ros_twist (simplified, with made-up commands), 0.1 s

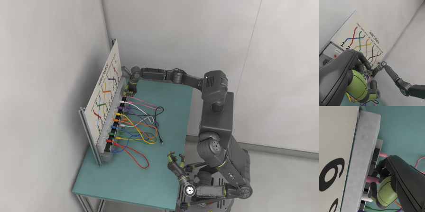R 645 -242 171, 45 69 -56, -8 -60 -80, 0, tips 13 37 105, 18 60 108, 6 46 62, -10 43 56, -23 42 51. L 207 180 250, 8 -99 9, -87 -11 -49, 17, tips 17 -25 106, 17 -69 108, 6 -44 75, -10 -40 66, -21 -39 59. Base. Camera 117 1079 1746, 13 -63 -77, -98 -18 -2

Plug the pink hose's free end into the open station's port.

right_twist: {linear: {x: 0.006, y: -0.002, z: 0.016}, angular: {x: 0.11, y: 0.01, z: 0.00}}
right_gripper: {position: 0.000}
right_thumb: {thumb_x: 0.000, thumb_y: 0.000, thumb_z: 0.000}
right_index: {index_x: 0.000, index_y: 0.000, index_z: 0.000}
right_middle: {middle_x: 0.000, middle_y: 0.000, middle_z: 0.000}
right_ring: {ring_x: 0.000, ring_y: 0.000, ring_z: 0.000}
right_little: {little_x: 0.000, little_y: 0.000, little_z: 0.000}
left_twist: {linear: {x: 0.000, y: 0.000, z: 0.000}, angular: {x: 0.00, y: 0.00, z: 0.00}}
left_gripper: {position: 0.017}
left_thumb: {thumb_x: 0.000, thumb_y: 0.000, thumb_z: 0.000}
left_index: {index_x: 0.000, index_y: 0.000, index_z: 0.000}
left_middle: {middle_x: 0.000, middle_y: 0.000, middle_z: 0.000}
left_ring: {ring_x: 0.000, ring_y: 0.000, ring_z: 0.000}
left_little: {little_x: 0.000, little_y: 0.000, little_z: 0.000}
cmd_vel: {linear: {x: 0.000, y: 0.000}, angular: {z: 0.00}}
